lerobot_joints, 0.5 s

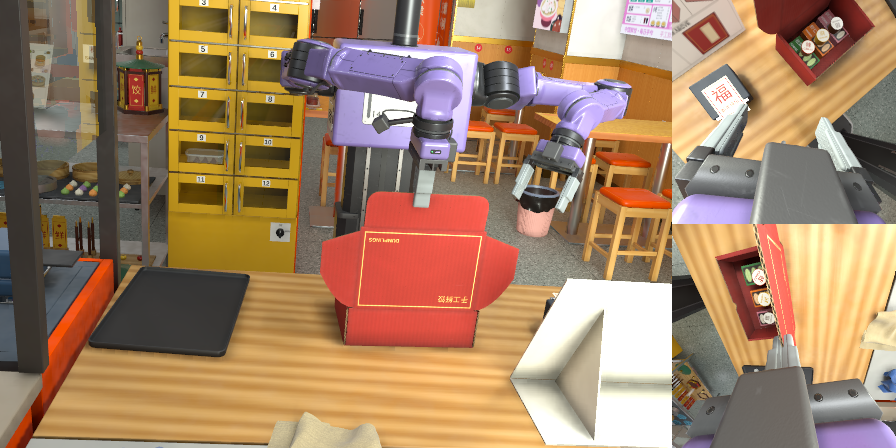R joints 101 5 79 46 -32 -118 -11, 608 -52 304, -12 0 -99, 99 1 -12, 2. L joints 125 94 53 135 -67 -70 9, 417 251 261, 31 -41 -86, -78 -63 2, 94. Torso joints 816. Base. Camera 1774 -346 650, -94 12 -32, 10 99 8
{"right_j1.pos": 100.7, "right_j2.pos": 5.2, "right_j3.pos": 79.4, "right_j4.pos": 45.7, "right_j5.pos": -31.5, "right_j6.pos": -118.1, "right_j7.pos": -10.8, "right_grip.pos": 2, "left_j1.pos": 125.4, "left_j2.pos": 94.2, "left_j3.pos": 52.8, "left_j4.pos": 135.2, "left_j5.pos": -67.1, "left_j6.pos": -70.4, "left_j7.pos": 8.9, "left_grip.pos": 100, "t1.pos": 816.3, "forward.pos": 0.0, "left.pos": 0.0, "turn_left.pos": 0.0}

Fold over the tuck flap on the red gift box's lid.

{"right_j1.pos": 105.2, "right_j2.pos": 22.1, "right_j3.pos": 78.2, "right_j4.pos": 84.5, "right_j5.pos": -61.1, "right_j6.pos": -93.8, "right_j7.pos": 0.2, "right_grip.pos": 0, "left_j1.pos": 125.4, "left_j2.pos": 94.0, "left_j3.pos": 52.8, "left_j4.pos": 134.9, "left_j5.pos": -67.0, "left_j6.pos": -70.3, "left_j7.pos": 8.7, "left_grip.pos": 100, "t1.pos": 816.1, "forward.pos": 0.1, "left.pos": 0.0, "turn_left.pos": 0.0}
